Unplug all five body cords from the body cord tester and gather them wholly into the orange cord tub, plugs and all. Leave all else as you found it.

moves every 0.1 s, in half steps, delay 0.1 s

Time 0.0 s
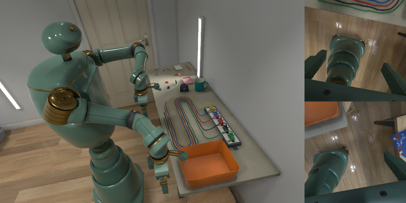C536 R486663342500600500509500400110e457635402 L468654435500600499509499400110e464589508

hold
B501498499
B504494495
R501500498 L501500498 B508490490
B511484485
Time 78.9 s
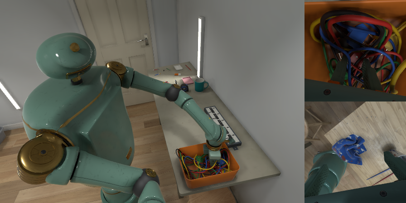C536 R482663256500600500475500403110e474635323 L547703379500600500488500401030e509628437

L499496502500500500510
L500476500
L500452500500500500510
L500434500
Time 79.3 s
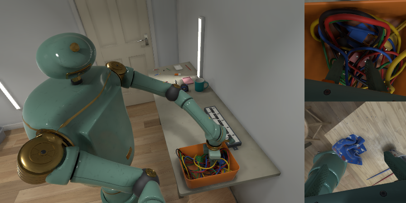C536 R482663256500600500475500403110e474635323 L547701379500600500488500401040e509627438

L499426502500500500500
L500418500
L500414500
L498414499
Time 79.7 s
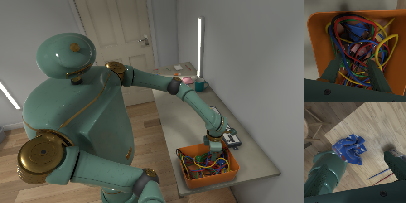C536 R482663256500600500475500403110e474635323 L548685379500600500487500401050e512619443

L500422500
L500452500
L500484500
L498498499
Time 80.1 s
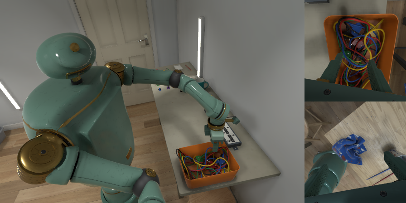C536 R481663256500600500475500403110e474635323 L548670379500600500487500401050e515611445

hold
L493498502500504500486
L461498502500526500500
L426498504500548500500
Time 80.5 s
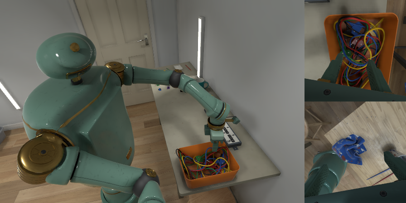C536 R482663256500600500475500403110e474635323 L547670379500600500486500401035e515611445

L411496504500558500500
L408496505499560502500
L408498505501560503500
L411500504502560501500
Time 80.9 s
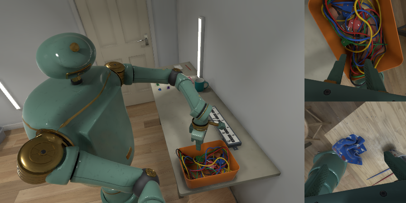C536 R481663256500600500475500403110e474635323 L529669380501600499448500415036e513613452

L411500504501560503500
L415504504501556503500
L432526504501544503500e487534501
L452550501499530502500
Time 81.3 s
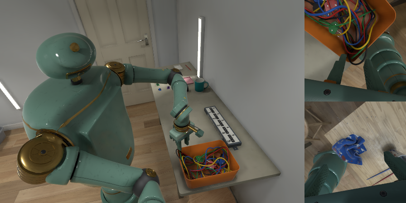C536 R481663256500600500475500403110e474635323 L510669381501600500416500446036e512615455

L476570501500514500500
L491574501500504500464
L498546499
L500514500500500500500
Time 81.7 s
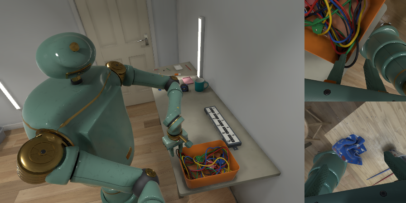C536 R482663256500600500475500403110e474635323 L504683382500600500409500458025e507626455

hold
hold
hold
L533498491500474500500
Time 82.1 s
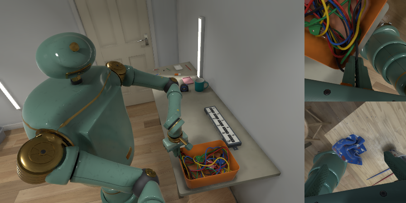C536 R482663256500600500475500403110e474635323 L504685382500600500409500458003e507627455

L567500483500446500500
L574508481498438499500
L562520483499438497500
L546542488499440497500
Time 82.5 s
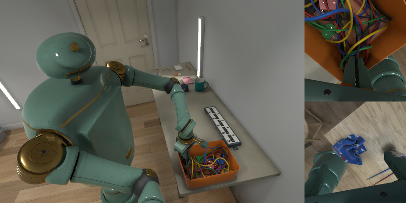C536 R482663256500600500475500403110e474635323 L517687378499600500432499427003e508625451

L531562491499440497500
L519572495499442497500
L511570498499450497526
L506546500499470497500
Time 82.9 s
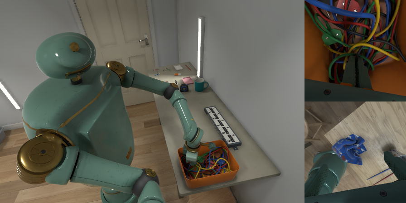C536 R481663256500600500475500403110e474635323 L523700376500600500471500404003e506631446

hold
hold
L499498502500500500511
L499478502
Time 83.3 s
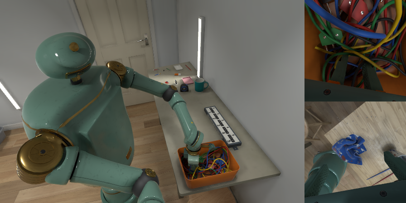C536 R481663256500600500475500403110e474635323 L524704376500600500479500402029e505633445

L499454502500502500511
L499436502
L498424499
L498416499
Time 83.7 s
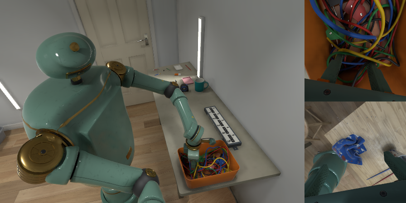C536 R482663256500600500475500403110e474635323 L524693376501600500479500402049e507629447

L498414499
L500412500
L500416500e518456505
L497448501
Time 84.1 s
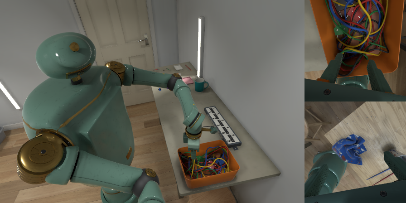C536 R482663256500600500475500403110e474635323 L524674376501600500479500402050e512618448

hold
hold
L498498499
L499498504498502499540
L500498528492512493540
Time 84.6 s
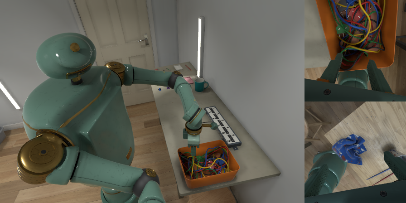C536 R482663256500600500475500403110e474635323 L524670376500600500479500402050e513615449

L501498554488522487540
L498496566485526483522
L498496566486528482500
L499496564486528482500
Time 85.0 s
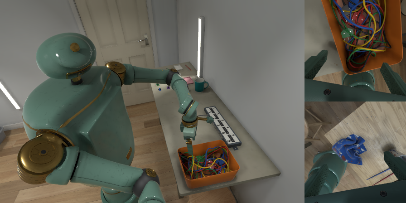C536 R482663256500600500475500403110e474635323 L524669386508599491465494406110e509618463

L500498562485528483500
L498498561485528483500
L496500561486526482500
L494504555486526482500
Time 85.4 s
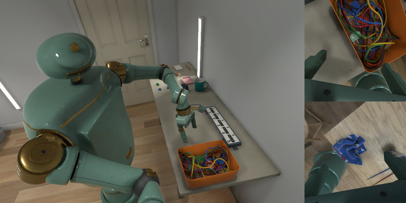C536 R482663256500600500475500403110e474635323 L524669400518595476445490417110e496618484

L493506553485528483500
L489512556485528483500
L484518558485528483500
L478524556483528483500
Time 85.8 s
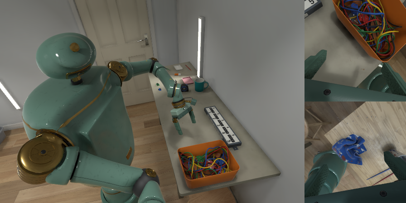C536 R482663256500600500475500403110e474635323 L523671413524589461428490432110e481612500

L475530555483528483500
L472536551485528483500
L472536545485526483500
L477530536486522486500
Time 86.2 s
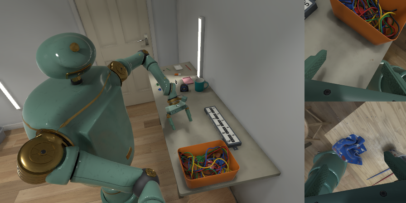C536 R481663256500600500475500403110e474635323 L518677425525580445413493450110e468601510

L481524527489518489500
L482522523493514491500
L486518520493512491500
L493510512496508494500
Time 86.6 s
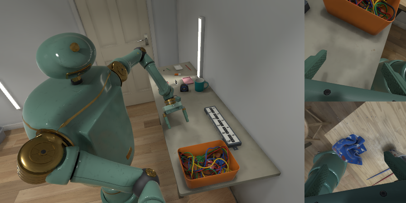C536 R482663256500600500475500403110e474635323 L513684432524573436407498463110e465597511

L499502504
hold
hold
L499486502502488505500
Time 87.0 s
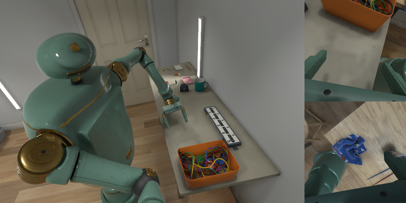C536 R482663256500600500475500403110e474635323 L513685434524571433406499466110e464597512

L501472503502474511500
L501466503501468513500
L502464501502466516500
L504462501504462519500
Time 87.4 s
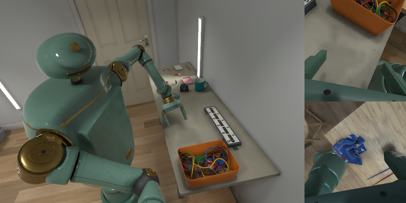C536 R481663256500600500475500403110e474635323 L513680434529573439413494452110e462593512

L506460502504458519460
L507460494503454520460
L512464485504448523460
L521474467503446525470
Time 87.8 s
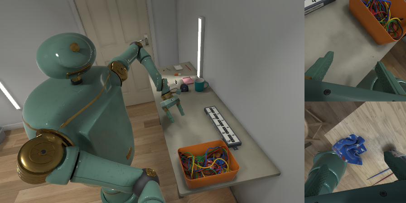C536 R481663256500600500475500403110e474635323 L514672434535580451433484427070e461589513

L530484449503444525500
L537494437505444526500
L540500430505444526500
L539504427503446525500e601580415
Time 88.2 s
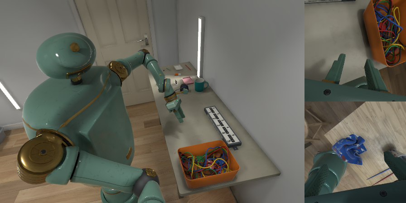C536 R481663256500600500475500403110e474635323 L520668424535588469473477406040e473604507

L537502426503446525500
L537500426505444526500
L537502426505444526500
L537502426505446526500
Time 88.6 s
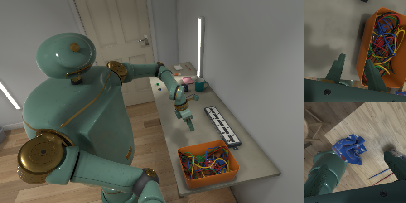C536 R482663256500600500475500403110e474635323 L528668408526595485518480404040e494618486

L535500426505446526500
L535500426504444523500
L531504430504446523500
L523524445502458518500
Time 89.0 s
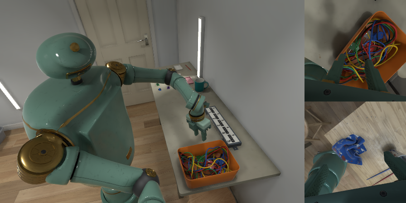C536 R482663256500600500475500403110e474635323 L536669391510599497559492420040e509618462

L519550462500474511500
L510570480500486504500
L502578494500496500460
L499556502
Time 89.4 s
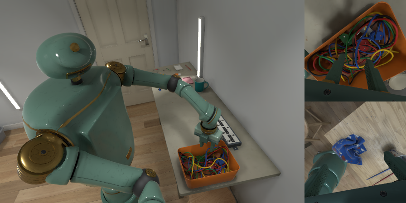C536 R482663256500600500475500403110e474635323 L540678381500600501576501436040e511621447

L499524504
hold
L499500502498500499500
hold
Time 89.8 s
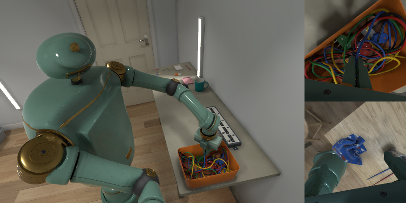C536 R481663256500600500475500403110e474635323 L540686381500600501576500436003e509625447

hold
L473524509500512500500
L451548516500522500500
L456556513500522500500
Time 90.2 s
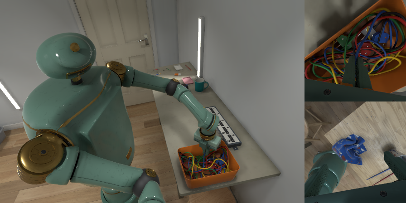C536 R482663256500600500475500403110e474635323 L538688382500600500574500433003e508626448

L473554509500520500500
L484554502500520500500
L489550500500518500526
L491530501500510500500
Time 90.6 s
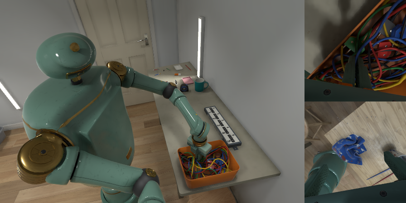C536 R482663256500600500475500403110e474635323 L532700384500600500562500422003e504633451

hold
hold
L501496498
L500476500
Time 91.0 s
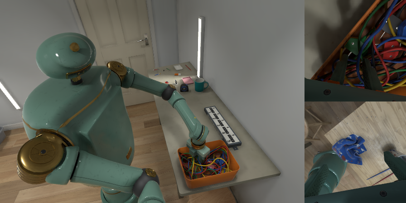C536 R482663256500600500475500403110e474635323 L531704384500600500558500419029e503635450

L500452500500500500505
L500436500
L500424500
L500418500
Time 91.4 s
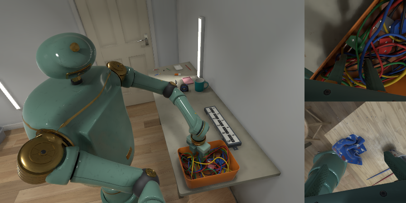C536 R482663256500600500475500403110e474635323 L531695384500600500558500419034e505631452

L498414499
L498412499
L500418500
L500450500
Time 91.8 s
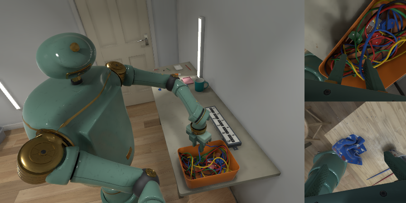C536 R482663256500600500475500403110e474635323 L531676384501600500558500419034e510621454

L500482500
hold
hold
hold
